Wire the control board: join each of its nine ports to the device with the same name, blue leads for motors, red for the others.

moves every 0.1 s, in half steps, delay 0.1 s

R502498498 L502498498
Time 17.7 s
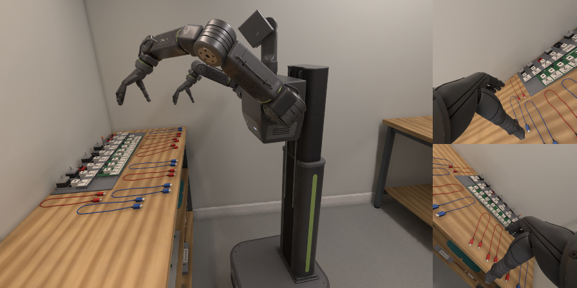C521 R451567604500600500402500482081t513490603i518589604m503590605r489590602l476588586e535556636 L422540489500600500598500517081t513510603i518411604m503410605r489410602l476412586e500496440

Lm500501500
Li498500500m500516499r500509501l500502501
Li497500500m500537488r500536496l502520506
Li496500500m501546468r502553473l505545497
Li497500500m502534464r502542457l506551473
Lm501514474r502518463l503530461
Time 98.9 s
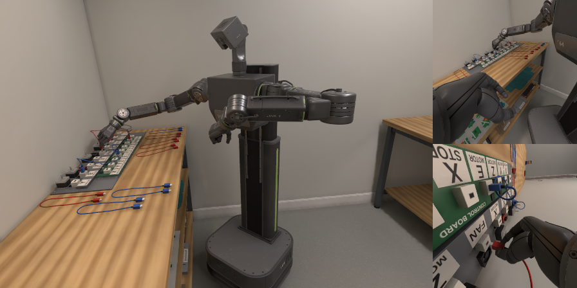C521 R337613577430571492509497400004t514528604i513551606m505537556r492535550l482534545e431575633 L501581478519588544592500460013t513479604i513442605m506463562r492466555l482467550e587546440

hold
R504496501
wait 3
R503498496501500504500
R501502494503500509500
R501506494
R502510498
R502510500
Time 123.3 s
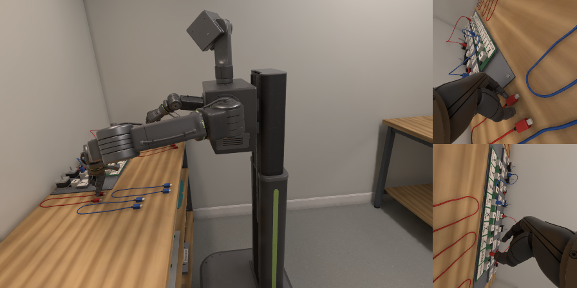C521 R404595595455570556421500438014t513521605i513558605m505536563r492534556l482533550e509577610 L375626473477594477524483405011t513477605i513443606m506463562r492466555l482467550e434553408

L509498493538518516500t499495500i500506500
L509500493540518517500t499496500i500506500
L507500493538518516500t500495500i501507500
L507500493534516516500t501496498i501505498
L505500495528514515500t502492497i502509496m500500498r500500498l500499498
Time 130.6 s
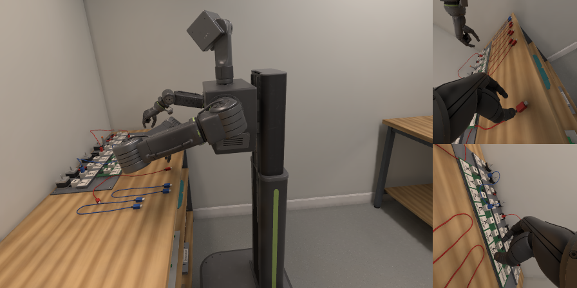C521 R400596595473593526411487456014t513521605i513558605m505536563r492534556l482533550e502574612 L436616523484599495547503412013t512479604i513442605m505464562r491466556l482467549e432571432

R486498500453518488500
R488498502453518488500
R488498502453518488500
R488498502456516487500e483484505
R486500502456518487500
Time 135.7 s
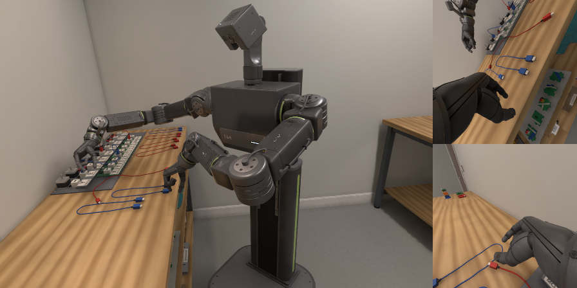C521 R374598471544572446423500437014t513521605i513558605m505536563r492534556l482533550e431571555 L456616453493599485595503470013t512479604i513442605m505464562r491466556l482467549e516571385

hold
R502530498
R503562496
R501590494
R501598492
R501590494500502502500
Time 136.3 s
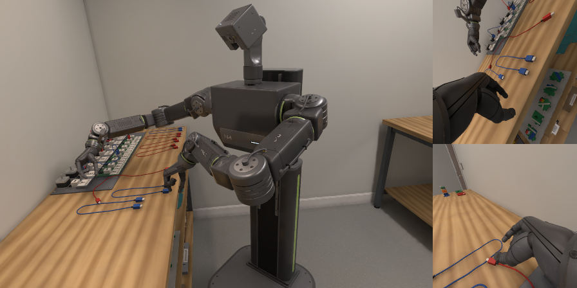C521 R373607471544572446423500437014t513521605i513558605m505536563r492534556l482533550e431574554 L456616453493599485595503470013t512479604i513442605m505464562r491466556l482467549e516571385

R501574494
R503548496
hold
hold
hold
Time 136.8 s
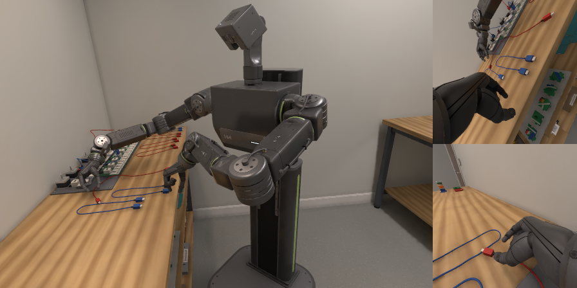C521 R373619470544572446422500437014t513521605i513558605m505536563r492534556l482533550e432581551 L456616453493599485595503470013t512479604i513442605m505464562r491466556l482467549e516571385

hold
R514518488
R524536476
R530544466e502520488
R528540468e502516488
R520526479e500512490
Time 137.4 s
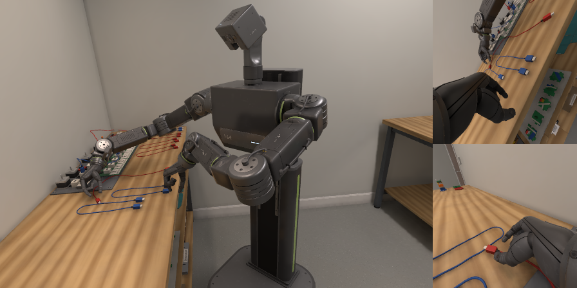C521 R375624467544572446422500437014t513521605i513558605m505536563r492534556l482533550e433584550 L456616453493599485595503470013t512479604i513442605m505464562r491466556l482467549e516571385

R514514488
R507506495500500500500
hold
hold
hold
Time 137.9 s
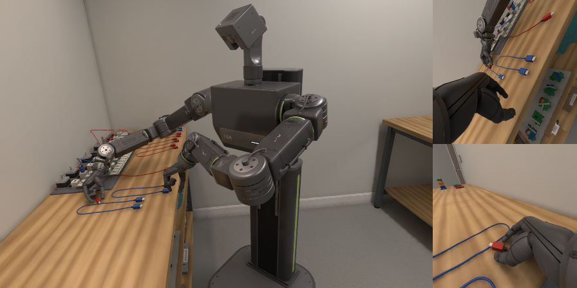C521 R378627464544572446422500437014t513521605i513558605m505536563r492534556l482533550e433585549 L456616453493599485595503470013t512479604i513442605m505464562r491466556l482467549e516571385

hold
Rt499500499
Rt499506500i500496500
Rt499505500
Ri500495500
Rt499505500i500495500
Rt499505500i500495500
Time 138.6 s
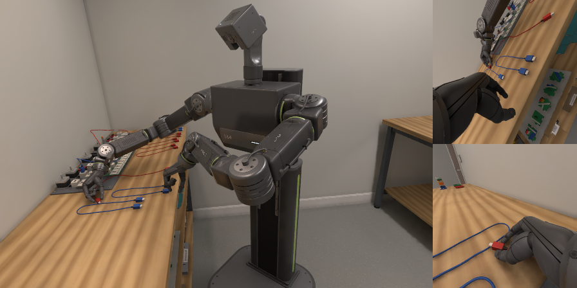C521 R378627464544572446422500437007t513525605i513554605m506536563r492534556l482533550e433585549 L456616453493599485595503470013t512479604i513442605m505464562r491466556l482467549e516571385

Rt499506500i500495500
Rt499503499i500498499
Rt500507497i501494497m500500499r500500499l500500499
Rt500510496i502491496m500500497r500500497l500500498
Rt500506498i501494499
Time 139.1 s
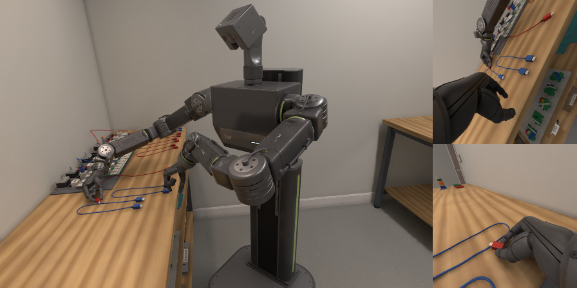C521 R378627464544572446422500437003t514528605i513551605m506536562r492534555l482533549e433585549 L456616453493599485595503470013t512479604i513442605m505464562r491466556l482467549e516571385

Rt499505499i500496500m500500497r500500497l500500498
Ri500496499m500500497l500500498
Rl500501498
Ri501495498r499501499
hold
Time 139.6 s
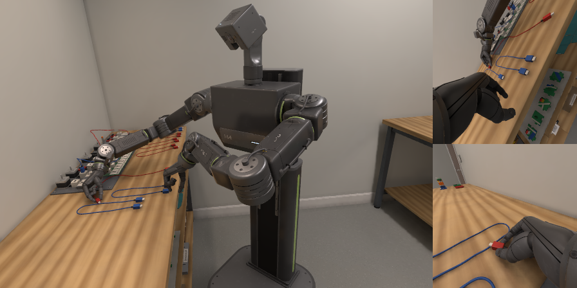C521 R378627464544572446422500437003t513528605i513551605m506536558r492534551l482534546e433585549 L456616453493599485595503470013t512479604i513442605m505464562r491466556l482467549e516571385

hold
R504486501
R504464501
R504442501
R504430499500502500500
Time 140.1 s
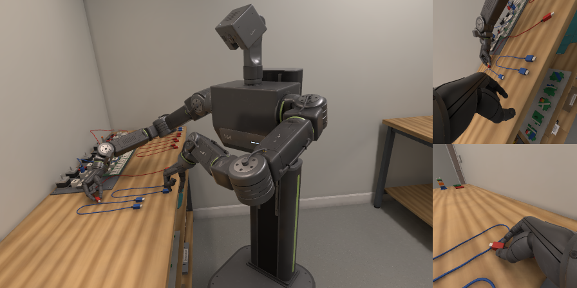C521 R378625464544572446422500437003t513528605i513551605m506536557r491535551l482534546e433584549 L456616453493599485595503470013t512479604i513442605m505464562r491466556l482467549e516571385

R504440499
R504460499t501505499
hold
hold
Rt501505498
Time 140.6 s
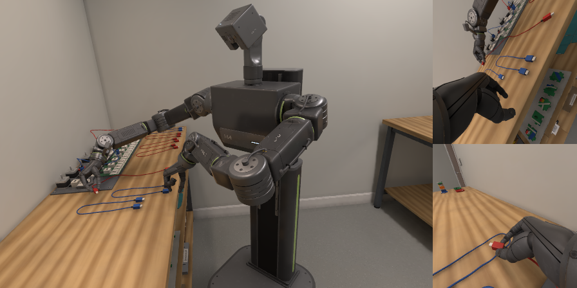C521 R378616464543572446422500438003t513528605i513551605m506536557r491535551l482534546e432578552 L456616453493599485595503470013t512479604i513442605m505464562r491466556l482467549e516571385

hold
R502496502502498502500
R496484513506494511500
R489468527511488522500
R483454540515484533500
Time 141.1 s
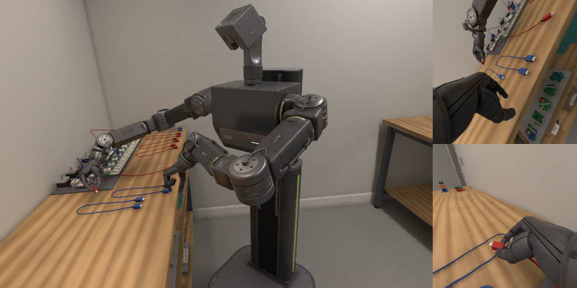C521 R377615464542574448423499437003t513528604i513551605m506536557r491535551l482534546e432578552 L456616453493599485595503470013t512479604i513442605m505464562r491466556l482467549e516571385

R480444547516480539500
R479440551517480541500
R477440553519478544500
R477440553519478544500t501506499
R477442553519478544500t501507498i501494498m500501499r500501499
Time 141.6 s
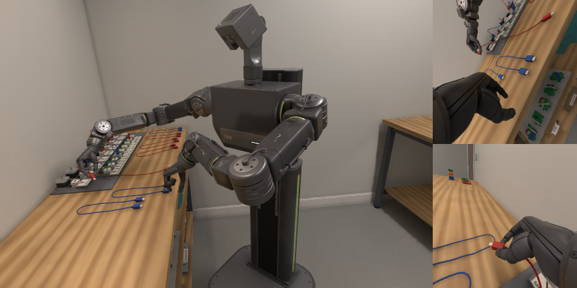C521 R372605474526588461434488426003t513528604i513551605m506536557r491535551l482534546e432572556 L456616453493599485595503470013t512479604i513442605m505464562r491466556l482467549e516571385

R477448555519478544500t501508498i501492498m500500498r500501498l500500499
R476454559519478544500t501509497m500500498l500501498
R473462562519478544500t501510497i501490497m500500498r500501498
R473468566519478544500m500500498r500501498l500501498
R470476570519478544500
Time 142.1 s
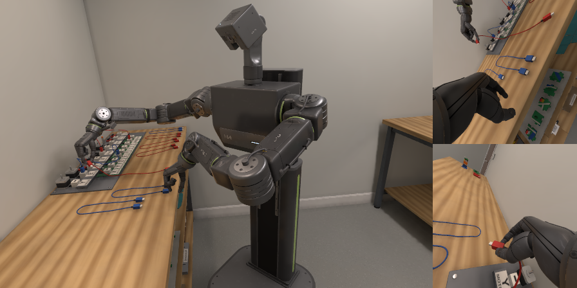C521 R366596486503597475451480415003t514529604i513551605m506537555r491536548l482535544e434572558 L456616453493599485595503470013t512479604i513442605m505464562r491466556l482467549e516571385

R469484574521478544500m500501498
R467492578521478544500e514508511
R464500579521478544500
R462506583519478544500
R461512587519478544500t500509497i501491497
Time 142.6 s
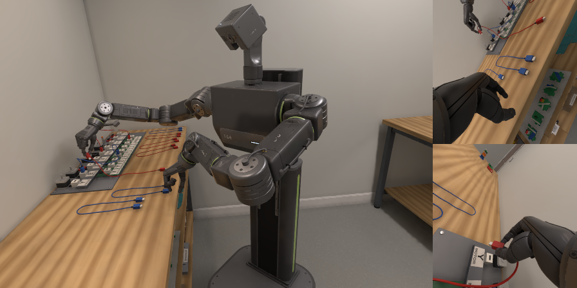C521 R358594502476596487471480406003t514529604i513551605m506538553r491536547l481535543e437574560 L456616453493599485595503470013t512479604i513442605m505464562r491466556l482467549e516571385

R461516589519478544500t500506498i501494498
R461520591519480544500t500507498i501493498m500500501l501499501
R459520590521480544500t500508498i501492498
R459522590521480544500t500509497i501491497
R459522588521480544500t501510497i502490496l500501499
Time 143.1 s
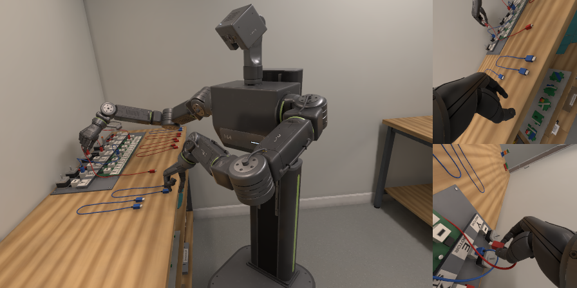C521 R348598519450586493490486401003t514528604i513551605m506538553r491536547l482534544e440579561 L456616453493599485595503470013t512479604i513442605m505464562r491466556l482467549e516571385

R462526583519480542500m500500499
R470540570514482535500t500510497e499510494
R479554553512486526500
R488564533507492517500
R495562515t500507498i501493498
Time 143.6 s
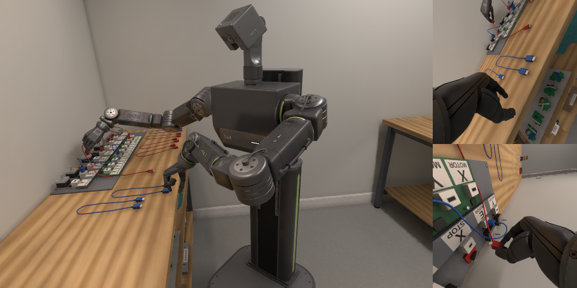C521 R340606535431572494506497400003t514529604i514550605m506538553r491536547l482535543e440582559 L456616453493599485595503470013t512479604i513442605m505464562r491466556l482467549e516571385

R501544504t500504499i500496499m500500501r500499501l500499501
R502526500m500499503r500499502l501499502
hold
Rl501499502
hold
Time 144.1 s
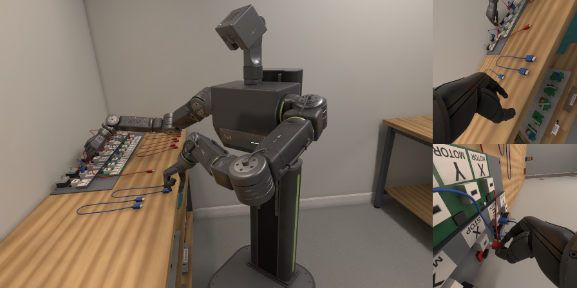C521 R340612535430571494506497400003t514528604i513551605m506537555r492535549l482534544e441585558 L456616453493599485595503470013t512479604i513442605m505464562r491466556l482467549e516571385

hold
R504500499504498501500
R502504498506494501500
R502506498506494503500m500500501r500500501
R502508498
R504510499502498500500
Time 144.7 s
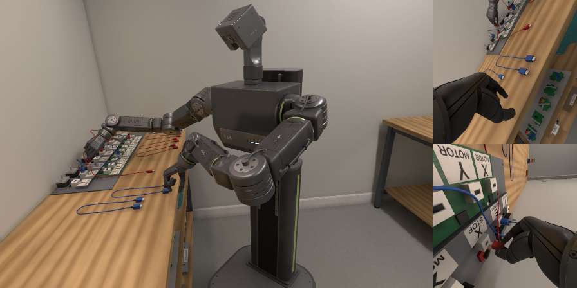C521 R340613535429570494509500400003t514528605i513551605m506537556r492535550l482534545e440584557 L456616453493599485595503470013t512479604i513442605m505464562r491466556l482467549e516571385

R504510501
R504508501
R502506500500498500500
R502504500500488500500
R502504502500482500500t500505499i501494499
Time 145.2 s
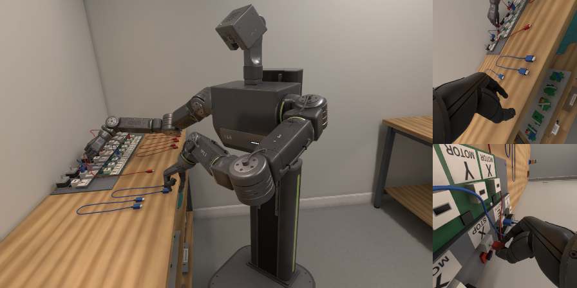C521 R340615535429571493511501401003t513528604i513551605m506537556r492535550l482534546e440585557 L456615453493599485595503470013t512479604i513442605m505464562r491466556l482467549e516571385

R502504500500492500500t501506498i501493498
R502504498500510500500t501507498i501492498m500500499r500500499l500501499
R505504497500526500500t502508498i502491497r500500498
R505502497500530500500t502509498m500500498l500501498
R504502499500516500500t503510497i502490496r500501498
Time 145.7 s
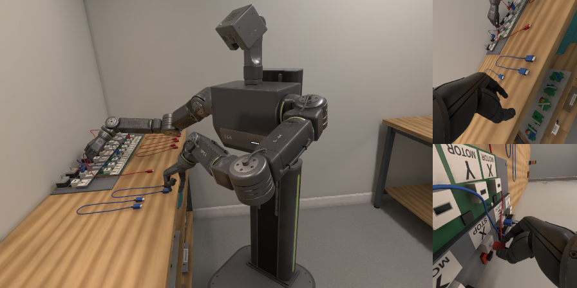C521 R340616535429571495508501400003t512528604i513550605m506537555r492535549l482534545e440585557 L456616453493599485595503470013t512479604i513442605m505464562r491466556l482467549e516571385

R502502500500498500500i501490497m500501498
R502502502500490502500l500500499
Rr500500499
R502502500500496500500
hold
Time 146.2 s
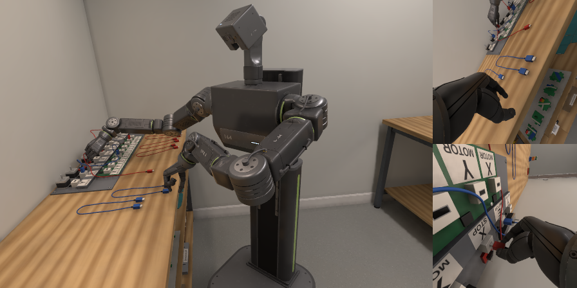C521 R340616535429570495507500400003t512529604i513551605m506538553r492536547l482535543e441586557 L456616453493599485595503470013t512479604i513442605m505464562r491466556l482467549e516571385

hold
hold
R504502503498500502500t504518493i503482492r500500501l500500501
R504504503496500501500t506529486i506472485m499500501
R504504503494502501500t506532483i507469482m499500500
R502506502494504501500t506532483r500500499
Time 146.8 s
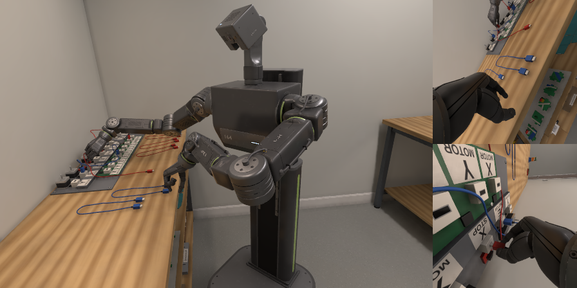C521 R340616535429570495507500400002t513529604i513550605m506538553r492536548l481535543e441586557 L456616453493599485595503470013t512479604i513442605m505464562r491466556l482467549e516571385

R502506502494506499500i507469482m500500499l500500499
R502508502494506499500
R502508502494506499500
R502510502494506499500
hold
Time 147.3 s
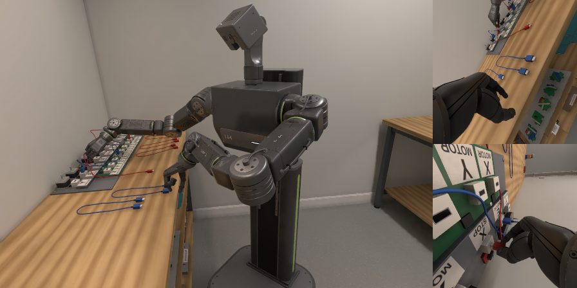C521 R340616535428569494504495400001t512530604i513550605m505538553r492536547l481535543e441587556 L456615453493599485595503470013t512479604i513442605m505464562r491466556l482467549e516571385

hold
hold
R504508501499502504500
R504508501501502508500t509531483
R504510501499504508500e514510502
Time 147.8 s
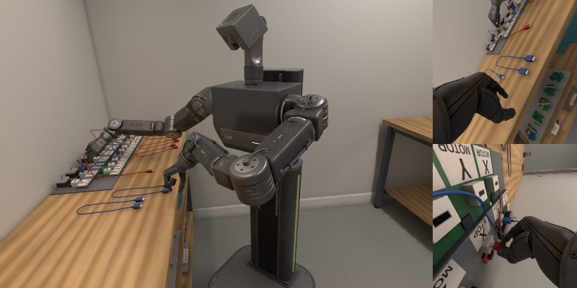C521 R340616535428569494502493400001t511530604i513550605m505538553r492536547l481535543e443589556 L456616453493599485595503470013t512479604i513442605m505464562r491466556l482467549e516571385

hold
R502512502
R502514502498502500500
hold
R502514502496504497500
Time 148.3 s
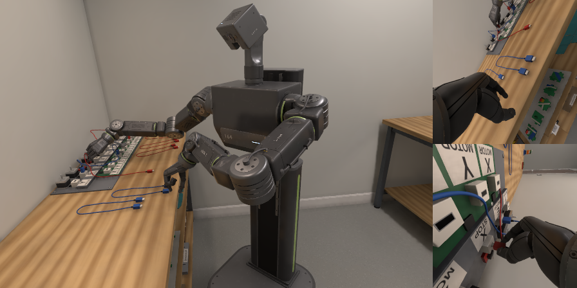C521 R340617535425566495501493400001t512530604i513550605m505538553r492536547l481535543e444589557 L456615453492599485595503470013t512479604i513442605m505464562r491466556l482467549e516571385

R500516502
R500516502496504497500
R500518502
hold
R500518502
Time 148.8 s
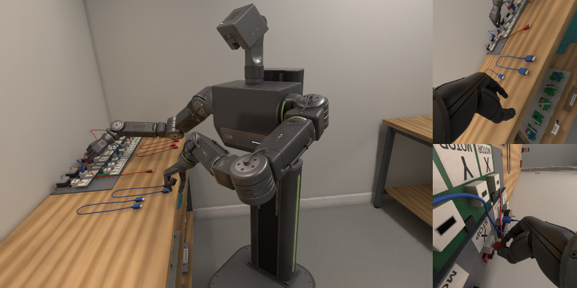C521 R340617535425566495499490400001t511530604i513550605m505538553r492536547l481535543e444590556 L456615453492599485595503470013t512479604i513442605m505464562r491466556l482467549e516571385

Rt511531484i507469482
hold
hold
R500512500507500495500
R498512500512500492500
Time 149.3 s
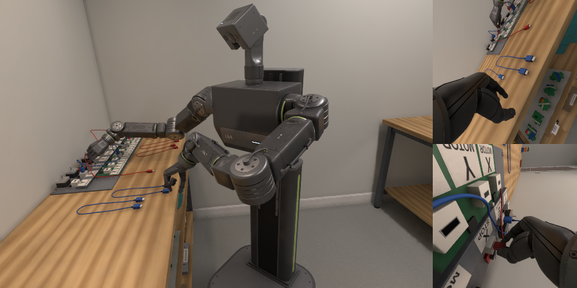C521 R340618535426566495498490401001t512530604i513550605m505538553r492536547l481535543e444590556 L456615453492599485595503470013t512479604i513442605m505464562r491466556l482467549e516571385

R498512500512500492500
hold
hold
hold
R500508500
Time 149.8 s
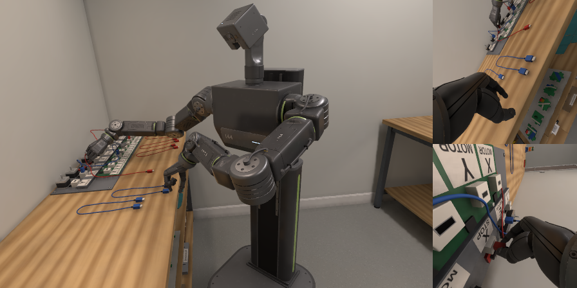C521 R340618535428569498498495400001t512530604i513550605m505538553r492536547l481535543e443588557 L456615453492599485595503470013t512479604i513442605m505464562r491466556l482467549e516571385

R500502500t510531483
R500498500
R500494500
hold
hold
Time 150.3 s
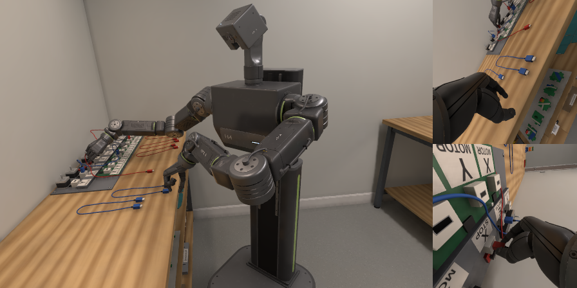C521 R340617535428570498498496400002t514530604i513550605m505538553r492536547l481535543e443588557 L456616453493599485595503470013t512479604i513442605m505464562r491466556l482467549e516571385

hold
R502496500t507525488i505476488 L517494470508496499500
Rt502509497i501491497 L533488439516494499500
Rt500499500i500501500 L551482403525490498500
R506492501500502500500t500499500i500501500 L560478384529488497500
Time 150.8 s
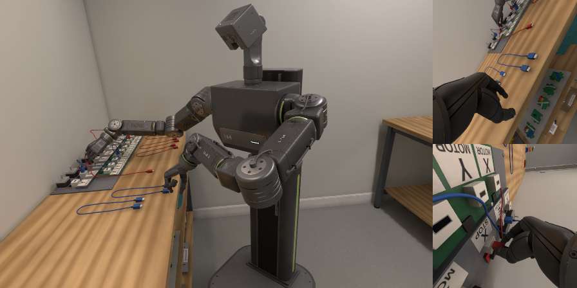C521 R340617535428570498499496400003t514529604i513550605m505538553r492536547l481535543e443588557 L458615448493599490596504472013t512479604i513442605m505464562r491466556l482467549e520571382

R522476500t500499500i500502500 L563478375533486495500
R545458497t500498500i500502500 L566476373533486495500e658474431
R567446485t500494500i500505500m500500501r500499501l500500501 L568476373533486495500e659466443
R581444467t499494500m500500502r500498503 L568474371533486495500e657460459
R591446440m500499506r500499505l501499504 L566476371535486496500e652462475
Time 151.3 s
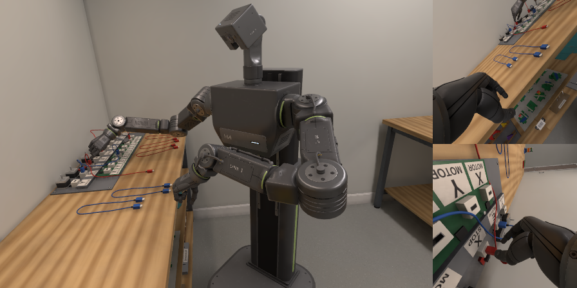C521 R347611534428570499498496400011t514524604i513555605m505538553r492535548l481535543e448588561 L470610424496599511598506482013t512479604i513442605m505464562r491466556l482467549e549568366

R599450419m500500505r500499504l501499503 L564476371535486496500
R605452406t499500500m500500503l501499505 L564478371535486496500
R608454402m500500502r500500502 L566476371533486495500
R603456406m500500502r500500502l500499502 L566478371533486495500
R596460413l500500501 L568476371533486497500
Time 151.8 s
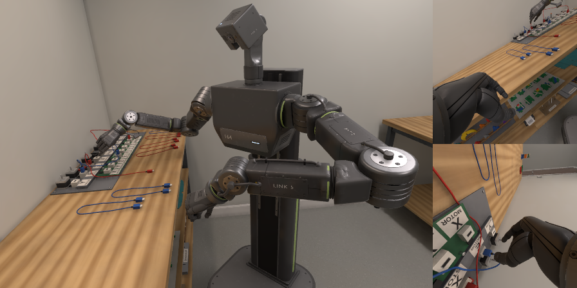C521 R366601518428570499497496400014t513521604i513557605m505537559r492534553l482533549e461591566 L483606399497594534600506492013t512479604i513442605m505464562r491466556l482467549e578562364

R582464424m500500502r500500502l500500501 L568478371535486498500
R565472440 L568478371535486496500
R543482461m500500502 L566478373535488496500
L565478377533488495500
Rm500500501 L562480387531488497500e513496504
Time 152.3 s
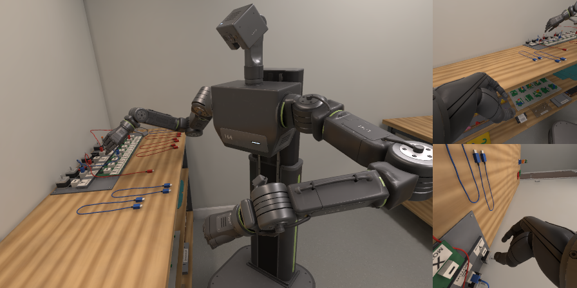C521 R380596505428570499497496400014t513521604i513557605m505537562r492534555l482533550e466592567 L496601374495583555600503503013t512479604i513442605m505464562r491466556l482467549e592561367

L556482398527488496500e504496501
L547484415523490498500e496496497
Re499494504 L538488431519492497500
L523492457
L514496478
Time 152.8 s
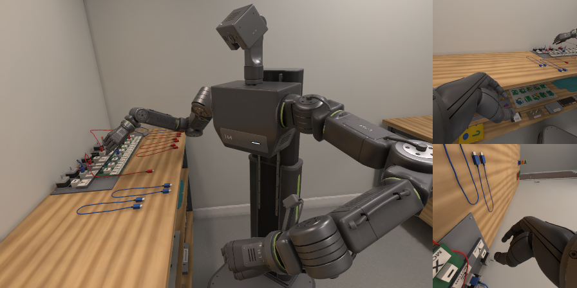C521 R380595504428570499498496400014t513521604i513557605m505537562r492534555l482533550e466592568 L506597355492572569599500511013t512479604i513442605m505464562r491466556l482467549e594560367

hold
L502498500
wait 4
R500500502 L500500502
hold
hold
L500500502
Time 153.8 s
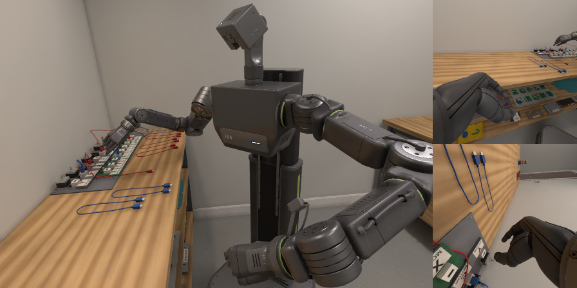C521 R380596504428570499498496400014t513521604i513557605m505537562r492534555l482533550e466592568 L506597354492572569599500511013t512479604i513442605m505464562r491466556l482467549e593560367

hold
hold
B500500496
B500500484
B500500467
B500500451
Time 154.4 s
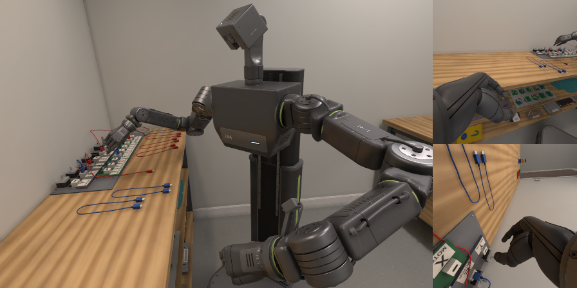C521 R380596509428570501495496400014t513521604i513557605m505537562r492534555l482533550e467592569 L503598355494572569600500509013t512479604i513442605m505464562r491466556l482467549e591560366

B501500439
B501500431
B501500428
B500500430
B500500437
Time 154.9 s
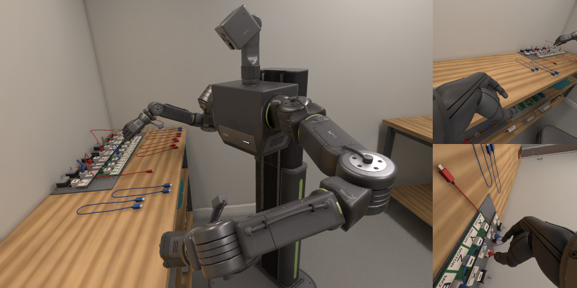C521 R391596547431570518470496405014t513521604i513557605m505537562r492534555l482533550e491592585 L470598368512572568599500483013t512479604i513442605m505464562r491466556l482467549e558560357

B500500448
B500500464
B500500481
B500500489
B501500482
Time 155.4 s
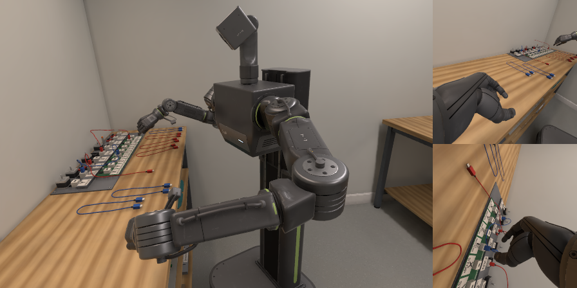C521 R399596565433570526459496409014t513521604i513557605m505537562r492534555l482533550e503592590 L457597377520572566596500472013t512479604i513442605m505464562r491466556l482467549e542560355

B501500465
B500500448
B500500436
B500500430
B501500428
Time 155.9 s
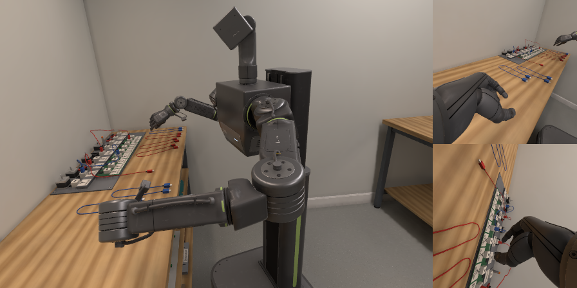C521 R415596589439570538443496418014t513521604i513557605m505537562r492534555l482533550e522592594 L438597393532572562589500455013t512479604i513442605m505464562r491466556l482467549e518560357

B501500430
B501500437
B500500450
B500500466
B500500483
